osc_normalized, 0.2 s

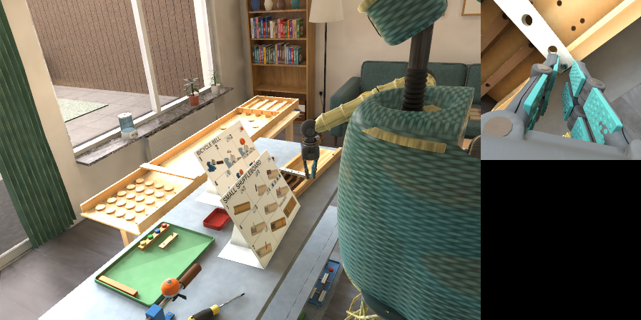R 557 -579 65, -1 1 -100, -85 -53 0, 17. Base. Camera -88 845 928, 53 -72 -44, -82 -56 -8

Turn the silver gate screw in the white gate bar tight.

[-0.023, -0.022, 0.002, 0.001, -0.001, 0.592, 0.70, 0.000, 0.000, 0.000]
